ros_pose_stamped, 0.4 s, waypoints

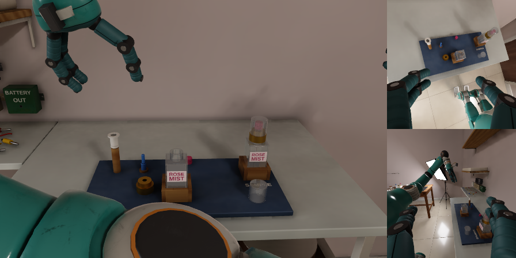R 456 -84 322, -14 99 -7, 99 14 2, 126, tips 0 -75 146, 12 74 147, -12 74 147. L 409 402 297, 36 -21 -91, -10 -98 19, 86, tips 0 55 146, 12 -48 147, -12 -48 147. Base. Camera -45 196 430, 90 12 -42, 14 -99 2
right_pose: {position: {x: 0.4560, y: -0.0840, z: 0.3218}, orientation: {x: -0.473, y: -0.558, z: -0.453, w: 0.510}}
right_gripper: {position: 0.1261}
right_thumb: {thumb_x: 0.0000, thumb_y: -0.0749, thumb_z: 0.1456}
right_index: {index_x: 0.0115, index_y: 0.0736, index_z: 0.1467}
right_middle: {middle_x: -0.0115, middle_y: 0.0736, middle_z: 0.1467}
left_pose: {position: {x: 0.4093, y: 0.4015, z: 0.2973}, orientation: {x: 0.976, y: -0.034, z: 0.187, w: 0.102}}
left_gripper: {position: 0.0864}
left_thumb: {thumb_x: 0.0000, thumb_y: 0.0555, thumb_z: 0.1460}
left_index: {index_x: 0.0115, index_y: -0.0480, index_z: 0.1469}
left_middle: {middle_x: -0.0115, middle_y: -0.0480, middle_z: 0.1469}
base: {forward: 0.0000, left: 0.0000, turn_left: 0.000}

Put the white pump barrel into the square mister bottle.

right_pose: {position: {x: 0.4561, y: -0.0840, z: 0.3218}, orientation: {x: -0.473, y: -0.558, z: -0.453, w: 0.511}}
left_pose: {position: {x: 0.4821, y: 0.4318, z: 0.2276}, orientation: {x: 0.995, y: -0.003, z: 0.092, w: 0.041}}
left_gripper: {position: 0.0729}
left_thumb: {thumb_x: 0.0000, thumb_y: 0.0499, thumb_z: 0.1460}
left_index: {index_x: 0.0115, index_y: -0.0419, index_z: 0.1469}
left_middle: {middle_x: -0.0115, middle_y: -0.0419, middle_z: 0.1469}
base: {forward: -0.0003, left: -0.0001, turn_left: 0.000}
